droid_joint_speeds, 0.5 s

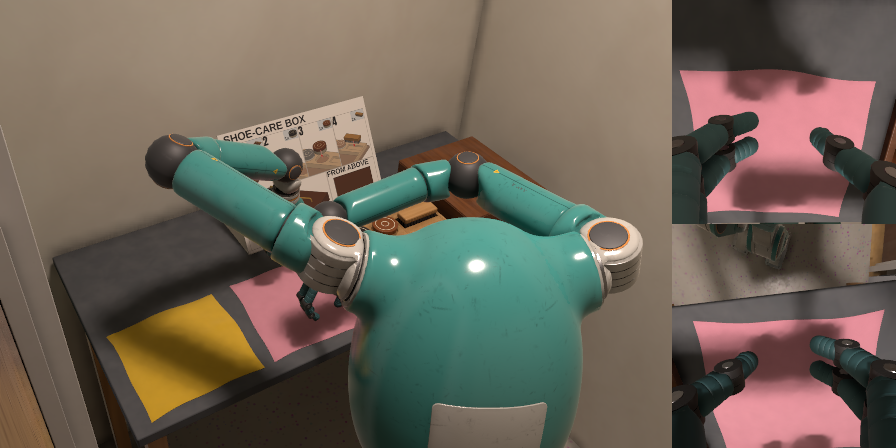R joints 106 -9 -80 85 88 -84 -1, 203 228 94, 0 -1 -100, -44 90 -1, 42, tips 0 -30 145, 12 29 147, -12 29 147. L joints 101 87 -105 122 -87 63 -10, 382 313 96, 0 -1 -100, 46 -89 1, 41, tips 0 30 145, 12 -28 146, -12 -29 147. Torso joints 472. Base. Camera -805 304 1145, 77 -7 -63, -5 -100 5

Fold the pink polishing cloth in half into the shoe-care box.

[-0.06, -0.03, -0.06, -0.08, -0.05, 0.06, -0.05, 0.67, 0.000, 0.000, 0.000, 0.000, 0.000, 0.000, 0.000, 0.000, 0.000, -0.09, -0.05, -0.02, -0.07, -0.06, -0.06, -0.05, 0.67, 0.000, 0.000, 0.000, 0.000, 0.000, 0.000, 0.000, 0.000, 0.000, 0.000, 0.000, 0.000, 0.000]
